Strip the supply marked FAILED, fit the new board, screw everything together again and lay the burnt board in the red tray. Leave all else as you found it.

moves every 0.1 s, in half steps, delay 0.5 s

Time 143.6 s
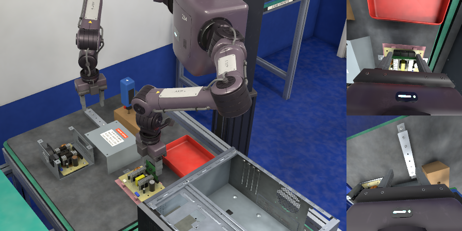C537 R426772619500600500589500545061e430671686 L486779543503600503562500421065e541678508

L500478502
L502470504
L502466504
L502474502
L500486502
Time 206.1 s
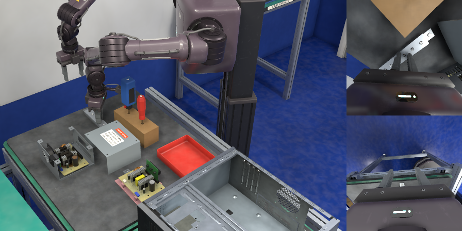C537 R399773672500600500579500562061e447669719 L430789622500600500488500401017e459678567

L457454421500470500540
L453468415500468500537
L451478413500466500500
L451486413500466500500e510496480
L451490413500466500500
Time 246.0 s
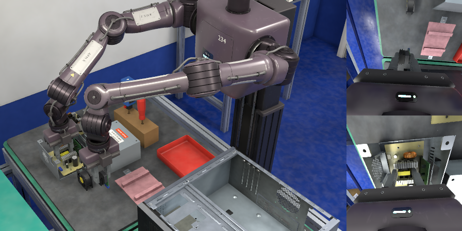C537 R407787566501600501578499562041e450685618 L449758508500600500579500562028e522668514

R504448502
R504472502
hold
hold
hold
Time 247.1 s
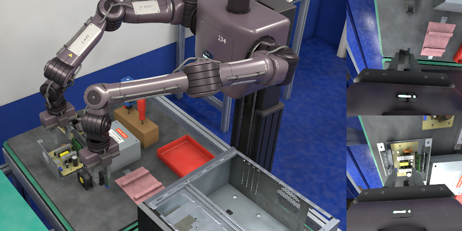C537 R406769566500600501579499562041e449675622 L449758508500600500579500562028e522668514

B507475455
B509468444
L500498510 B510463436
B510461431
B510461431
B510463434
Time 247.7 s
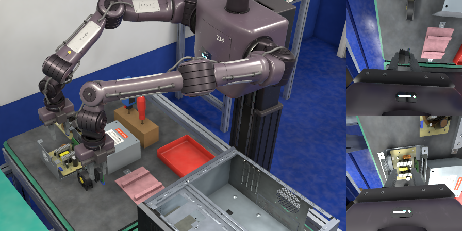C537 R401768577500600502582499557041e445675636 L439758518499600501582500557028e509668522

B509466440
B507472450
B506479463
B504488478
hold
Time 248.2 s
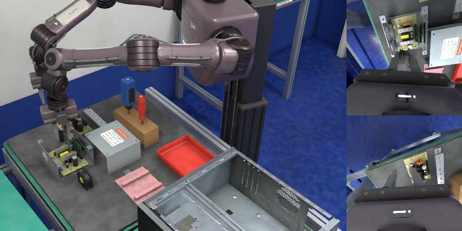C537 R381769636501600501594499535041e440674681 L404758569500600500594500535028e473668554

hold
R506496494
hold
hold
hold
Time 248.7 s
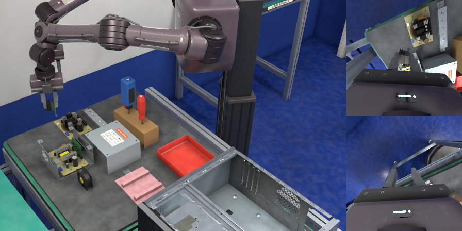C537 R378769672501600500598499521041e442674702 L390758602500600499598500520028e459668572

hold
hold
hold
L508494478500494500500
L513492454502488500500
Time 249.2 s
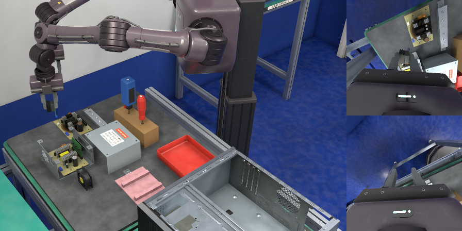C537 R378769670501600501598499521041e442675702 L391758600500600500598500521028e459668572

L517492430502482502500
L521492410502478502500
L525494402504476500500
L526498400504474500500
L524500400502474500500e527502442
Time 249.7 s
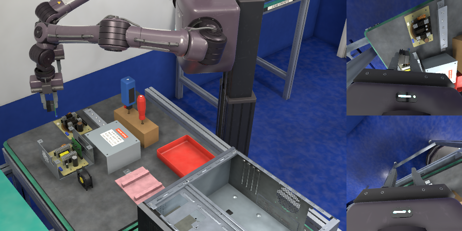C537 R378769670501600501598499521041e442675702 L391758597500600500597500524028e460667568

L521502402502476500500e527502450
L521506408502476500500e525508456
L519512418502478500500e521510466
L515520440500484500500e512516478
L511522464500490500500
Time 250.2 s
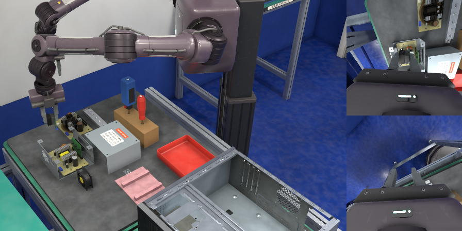C537 R378769670501600501598499521041e442674702 L397757572498600503590500545028e468666547

L506514486
hold
hold
hold
hold
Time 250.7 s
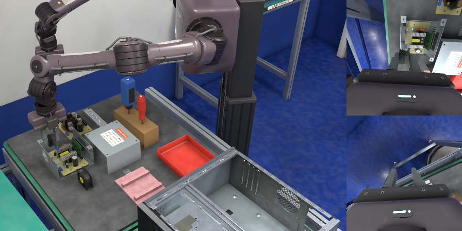C537 R378768670501600501598499521041e442674702 L401760551498600504580500561028e474669537

hold
hold
hold
hold
hold
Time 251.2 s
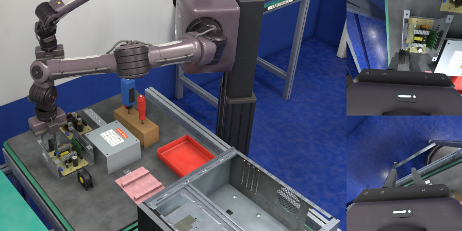C537 R378769670501600501598499521041e442674702 L401762550498600504579499561028e474669536

hold
L502498504
hold
L502498504
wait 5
L504510500502500504500
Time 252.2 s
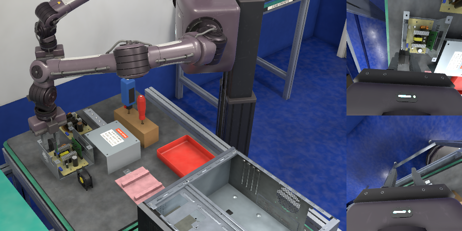C537 R378769670501600501598499521041e442674702 L401762550498600504579499561028e474669537

L502520500504498506500
L502526500508498506500
L502526500508500506500
L504524500
L504516502502500504500
L504512502502500502500
L502508502
L502504502
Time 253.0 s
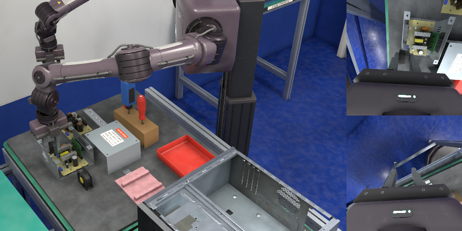C537 R378769670501600501598499521041e442674702 L401767550494600508578500562028e476672533

L504502500
L506502498
hold
L504500500498500498500
L504500500496500496500
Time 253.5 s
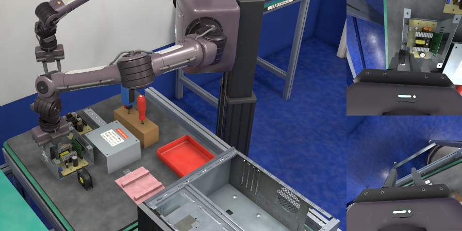C537 R378769670501600501598499521041e442674702 L401771550492599510579500562028e477675532

L504500500494500496500
L504500500494500498500
L504500500494500498500
L504502500496500496500
L504504500494500496500
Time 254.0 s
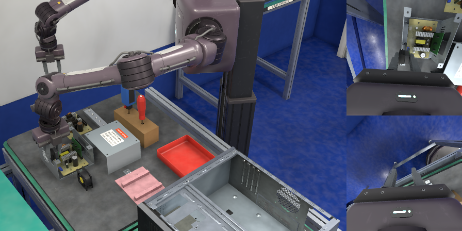C537 R378769670501600501598499521041e442674702 L401772550493599509579500562028e476675533

L502504502494500496500
L502508502494498496500
L502512502494500496500
L502520502
L502524502
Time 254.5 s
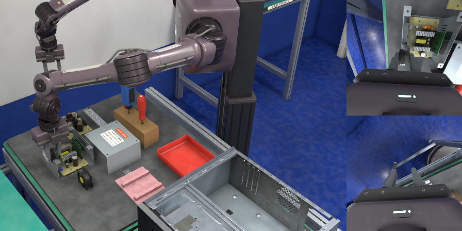C537 R378769670501600501598499521041e442674702 L401772550496600505579500561028e473675536

L502522502
L502514500
L502506500
hold
hold
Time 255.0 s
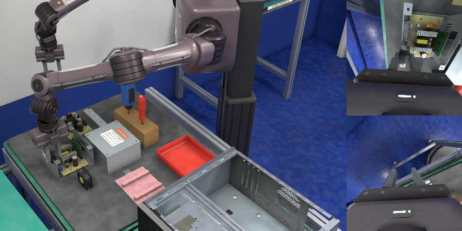C537 R378769670501600501598499521041e442674702 L401777550500600500579500561028e470677540

hold
hold
L502500502500500500510
L502500502500500500508
hold
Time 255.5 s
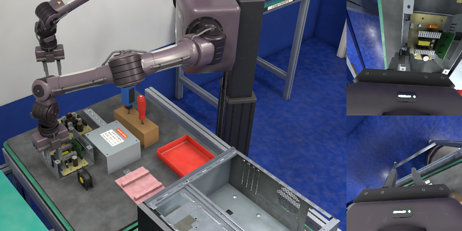C537 R378769670501600501598499521041e442674702 L401780550500600500579500561028e470679540

hold
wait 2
L504486500
L504470500
L506460500e500476504
L508458500500504500500
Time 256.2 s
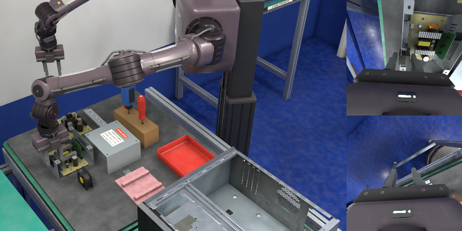C537 R378769670501600501598499521041e442675702 L401780550500600500579500561036e470679541

L516462498500518500500
L528468494500538500500
L540478489498554500530
L546484487498564500500e526490470
L550486485500570500500
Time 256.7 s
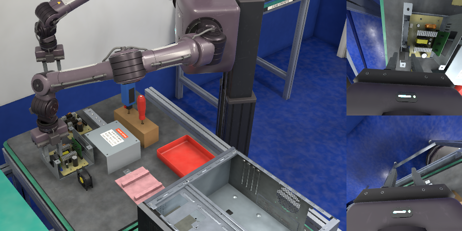C537 R378769670501600501598499521041e442675702 L402773550499600500580500560036e471674539

L550490485500572500500e532494468
L552496485500572500500e530502470
L550500487500572500500e530502472
L550506487500574500500e530506474
L552512487498574500500e528512476
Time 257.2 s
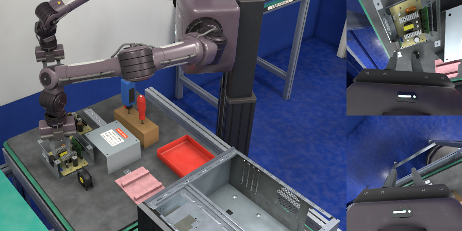C537 R378769670501600501598499521041e442675702 L412767547499600500599501513048e480668531

L548520487498566500500e526516478
L540528489500558500500e520522482
L530534492500542498500e506522492
L518534496500524500500
L508526500500510500500
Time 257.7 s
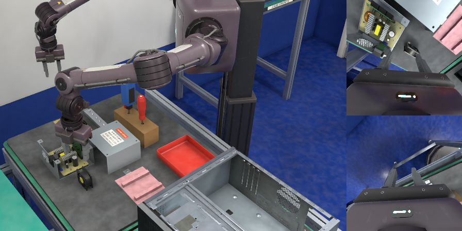C537 R378769670501600501598499521041e442675702 L425768543499600500584501446066e491669521

hold
hold
hold
hold
hold
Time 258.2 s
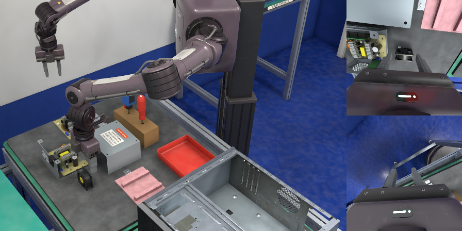C537 R378769670501600501598499521041e441675702 L432777541500600500562500422066e495673518

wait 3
L502512502e494514502
L502524500e492524502
L502530500e486524506
L500526500
L504524502
L504518502
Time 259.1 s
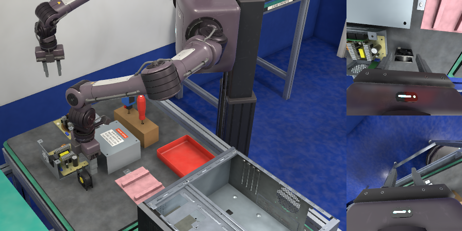C537 R378769670501600501598499521041e442675702 L432777541500600500562500422066e495674518

L502508502
hold
L502498502
L502498502500500500484
hold
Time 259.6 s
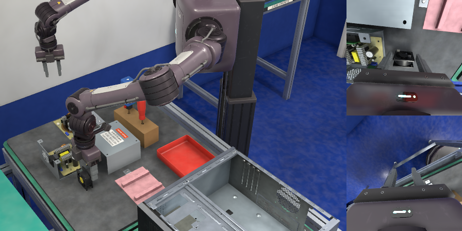C537 R378769670501600501598499521041e441675702 L432785541500600500562500422066e493679519

hold
hold
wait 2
L502492502
L502482502
L502468502
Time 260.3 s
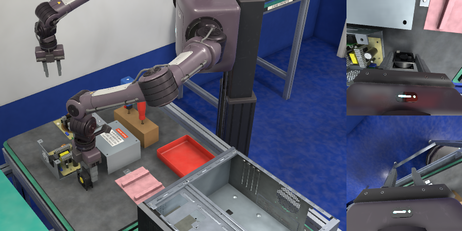C537 R378769670501600501598499521041e441674702 L432786541500600500562500422059e493679519

L502456502
L498438504
L494420508
L482412518
L468416530500500500500
L449430541e451470537
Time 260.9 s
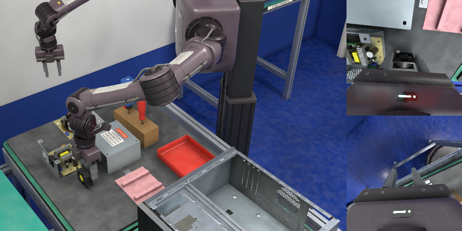C537 R378769670501600501598499521041e441674702 L432781541500600500562500422059e495677518

L435452551e437474551
L425474557502500502500e429484561
L423494559
L425510557
L431522555502502502500
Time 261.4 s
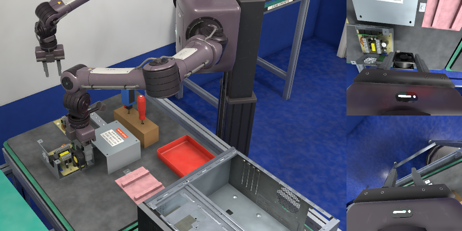C537 R378768670501600501598499521041e441675702 L426760545499600501562501422059e491669521

L445526543
L466524529
L484518516
L496508504500500502500
hold
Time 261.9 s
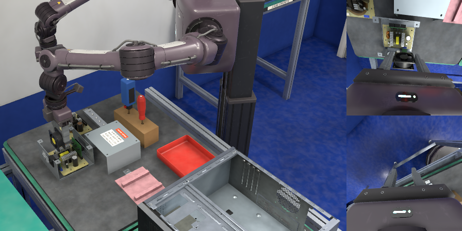C537 R378769670501600501598499521041e442675702 L405757560499600502562502422059e473669539

hold
hold
hold
hold
hold
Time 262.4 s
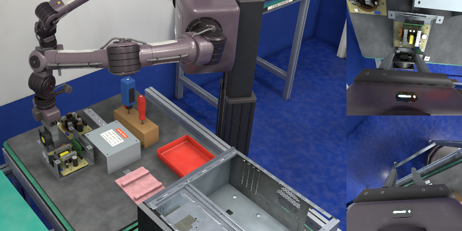C537 R378769670501600501598499521041e442675702 L397763565498600502562503421059e468672544

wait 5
L504508500502500504500
L506518498506498506500
L506524498
L502522498
L500518500
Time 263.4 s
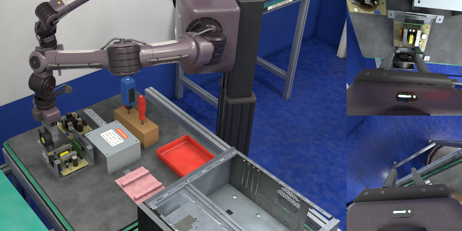C537 R378769670501600501598499521041e442675702 L397763565498600502562503421059e468672544

L502512502
L504506500
L506504498
L506504498
L504502500498500498500
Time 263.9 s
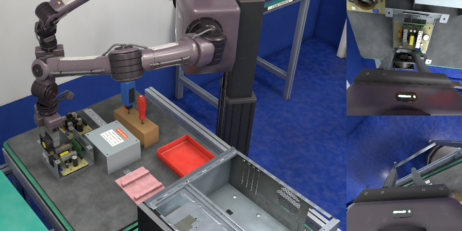C537 R378769670501600501598499521041e442675702 L397769564496600505562507422059e469675542

L504502500496500496500
L502504502494500496500
L502506502494500498500
L502508502496500498500
L502512502498500498500
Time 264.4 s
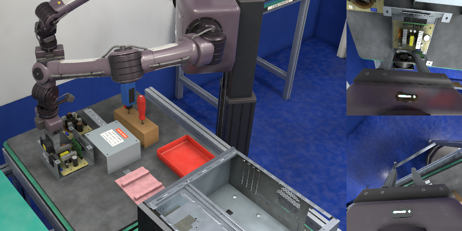C537 R378769670501600501598499521041e442675702 L397770564496600505562506422059e469676542

L502520502498500498500
L502526502
L504530500
L504526500
L504518500
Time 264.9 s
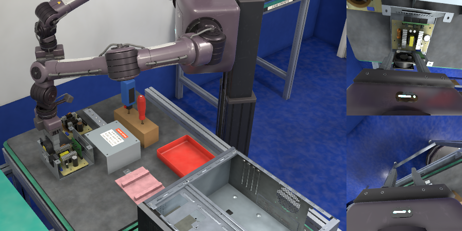C537 R378769670501600501598499521041e442675702 L397773565499600501562501422059e466677546

L502508500
hold
L504498502
hold
hold
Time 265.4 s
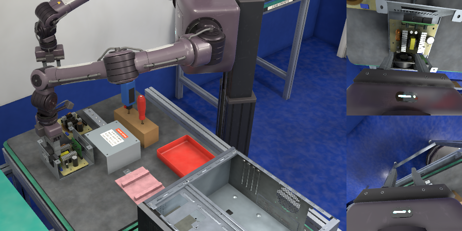C537 R378769670501600501598499521041e442675702 L397780565500600500562501422059e465681548

hold
L504498500500500500510
L504498500500500500505
hold
hold
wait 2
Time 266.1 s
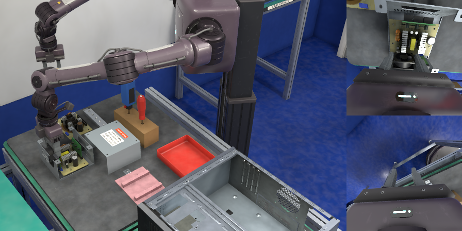C537 R378769670501600501598499521041e442675702 L397781565499600500562501422059e465682548

L502490500
L502474500
L504460502
L506452502
L512456514500506500500
L522466532500512500500
L533476553500520500460
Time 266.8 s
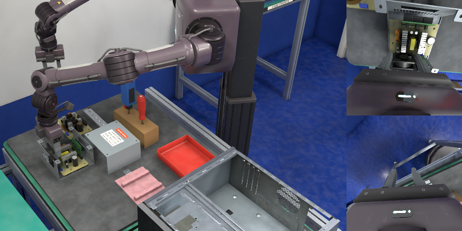C537 R378769670501600501598499521041e442675702 L397779565500600500562501422064e465680548

L547482573500528500460e502478502
L553488585498534500460
L557494589498536500500
L557500591500534500500
L555506589502534498466
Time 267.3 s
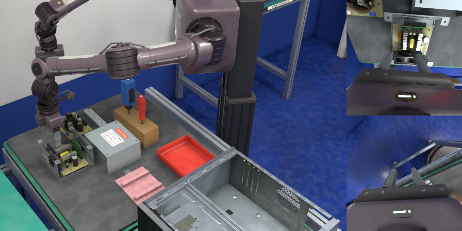C537 R378769670501600501598499521041e442675702 L400769570499600500557501418064e467674545

L553514587500534498500
L553520587500534500500
L553528585500534500500
L551538579500532500500
L543550567500526500500
